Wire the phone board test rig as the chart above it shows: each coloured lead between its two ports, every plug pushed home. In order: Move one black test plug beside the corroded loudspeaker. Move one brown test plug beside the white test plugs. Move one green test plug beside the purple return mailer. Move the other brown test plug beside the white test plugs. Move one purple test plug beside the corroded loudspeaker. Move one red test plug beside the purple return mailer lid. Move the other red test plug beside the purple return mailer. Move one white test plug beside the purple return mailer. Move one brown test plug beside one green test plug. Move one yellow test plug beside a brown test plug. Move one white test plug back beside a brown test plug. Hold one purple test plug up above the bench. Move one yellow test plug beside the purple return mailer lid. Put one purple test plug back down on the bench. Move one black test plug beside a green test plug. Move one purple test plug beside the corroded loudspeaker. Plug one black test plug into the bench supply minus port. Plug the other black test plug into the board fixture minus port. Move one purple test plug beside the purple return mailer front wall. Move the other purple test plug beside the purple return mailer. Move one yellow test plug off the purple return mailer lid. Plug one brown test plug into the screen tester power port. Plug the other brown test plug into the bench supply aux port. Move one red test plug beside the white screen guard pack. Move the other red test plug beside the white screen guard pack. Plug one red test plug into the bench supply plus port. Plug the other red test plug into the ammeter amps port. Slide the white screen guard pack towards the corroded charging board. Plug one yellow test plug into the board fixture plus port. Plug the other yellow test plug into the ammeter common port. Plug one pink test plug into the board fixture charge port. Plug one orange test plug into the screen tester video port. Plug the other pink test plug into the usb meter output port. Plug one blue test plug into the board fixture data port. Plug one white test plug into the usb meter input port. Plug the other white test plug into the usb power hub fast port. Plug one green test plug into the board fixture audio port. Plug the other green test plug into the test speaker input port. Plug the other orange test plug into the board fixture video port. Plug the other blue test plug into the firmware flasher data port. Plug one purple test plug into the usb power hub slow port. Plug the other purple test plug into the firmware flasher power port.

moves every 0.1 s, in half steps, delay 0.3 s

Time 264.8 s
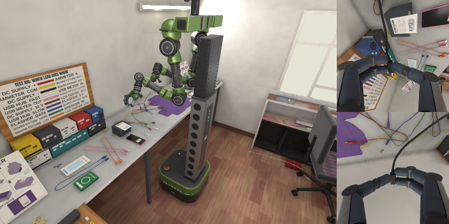C530 R458668666447583517452487413006t500488627i512511630m488511631e557654655 L421673565439579493549531418005t500506627i512483629m488485631e525653559

R507450521502476488500 L473508488481520475500
R508454519501476492500 L478498497485522478500
R506462519501476496500 L479480505490526485500
R506474513 L478470511493532491500
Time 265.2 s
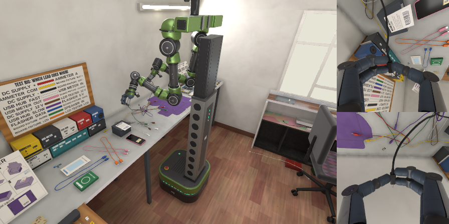C530 R458660669452587513465494407006t500488627i512511630m488511631e553654655 L415672564446584490539514409005t500506627i512483629m488485631e516654562

R505486507502490500500 L479468509495536495500
R504494502 L480476501496534499500
L482484496498530502500
L489490495500520502500
